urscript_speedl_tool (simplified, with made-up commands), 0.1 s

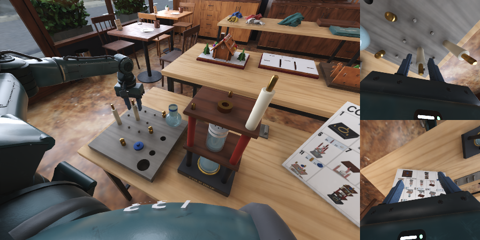R 451 168 36, -1 100 0, -78 -1 63, 88. L -214 441 532, -1 100 1, -99 -1 14, 42. Base. Head 27 45. Camera 1273, 0 70 71, 100 0 0

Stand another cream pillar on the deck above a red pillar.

right: speedl(in_tool([0.000, 0.000, 0.000, 0.00, 0.00, 0.00]), a=5)
right: rq_move(50)
left: speedl(in_tool([0.000, 0.001, 0.005, 0.04, 0.00, 0.04]), a=5)
left: rq_move(216)
set_base([0.000, 0.000, 0.00])
set_head([0.00, 0.00])
